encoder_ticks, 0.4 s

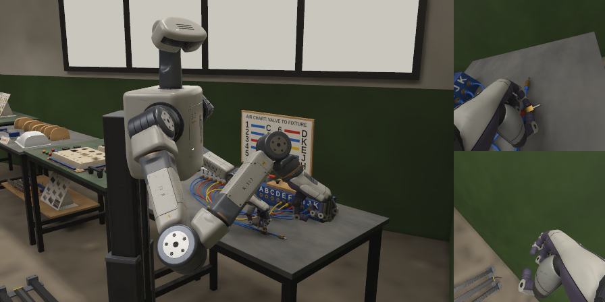R joints 27 38 -14 127 34 -103 32, 500 -256 317, 0 0 -100, 100 0 0, 16, tips 17 25 106, 17 69 108, 6 44 74, -10 41 66, -22 40 60. L joints -47 47 4 120 26 -32 30, 292 340 37, -2 -15 -99, -100 0 2, 1, tips 18 -36 105, 19 -59 107, 6 -45 63, -10 -42 56, -22 -41 51. Torso joints 884. Base. Camera 479 -1259 728, -19 96 -22, 98 20 0
2358,2477,1893,3497,2434,871,2414,16,17,25,106,17,69,108,6,44,74,-10,41,66,-22,40,60,1511,2588,2091,3413,2346,1688,2395,1,18,-36,105,19,-59,107,6,-45,63,-10,-42,56,-22,-41,51,884,0,0,2048

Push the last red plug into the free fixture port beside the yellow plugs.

2359,2476,1892,3497,2433,870,2415,16,17,25,106,17,69,108,6,44,75,-10,41,66,-22,40,60,1506,2441,2208,3454,2322,1548,2540,0,22,-60,88,24,-34,88,6,-45,63,-11,-43,56,-21,-41,51,884,0,0,2048
